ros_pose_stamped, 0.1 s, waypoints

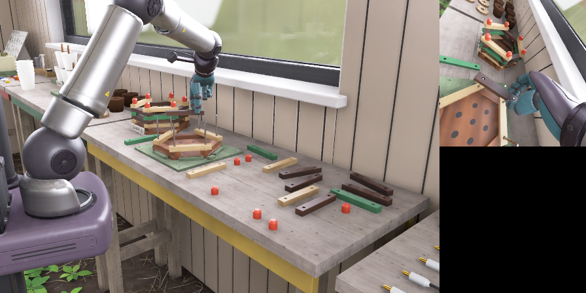R 485 401 115, -4 -4 -100, 17 98 -5, 15, tips 15 34 125, 22 65 125, 3 64 125, -10 40 66, -22 39 60. Base. Camera 91 -819 422, 34 88 -32, 93 -36 -1
pose: {position: {x: 0.4848, y: 0.4009, z: 0.1147}, orientation: {x: -0.086, y: -0.996, z: 0.023, w: 0.019}}
gripper: {position: 0.0152}
thumb: {thumb_x: 0.0152, thumb_y: 0.0342, thumb_z: 0.1248}
index: {index_x: 0.0216, index_y: 0.0646, index_z: 0.1250}
middle: {middle_x: 0.0029, middle_y: 0.0641, middle_z: 0.1251}
ring: {ring_x: -0.0100, ring_y: 0.0398, ring_z: 0.0663}
little: {little_x: -0.0216, little_y: 0.0392, little_z: 0.0597}
base: {forward: 0.0000, left: 0.0000, turn_left: 0.000}

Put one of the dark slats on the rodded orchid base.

pose: {position: {x: 0.4850, y: 0.4008, z: 0.0650}, orientation: {x: -0.086, y: -0.996, z: 0.023, w: 0.019}}
gripper: {position: 0.0014}
thumb: {thumb_x: 0.0160, thumb_y: 0.0468, thumb_z: 0.1206}
index: {index_x: 0.0213, index_y: 0.0586, index_z: 0.1234}
middle: {middle_x: 0.0029, middle_y: 0.0584, middle_z: 0.1227}
ring: {ring_x: -0.0101, ring_y: 0.0404, ring_z: 0.0663}
little: {little_x: -0.0214, little_y: 0.0393, little_z: 0.0597}
base: {forward: -0.0009, left: 0.0003, turn_left: 0.000}
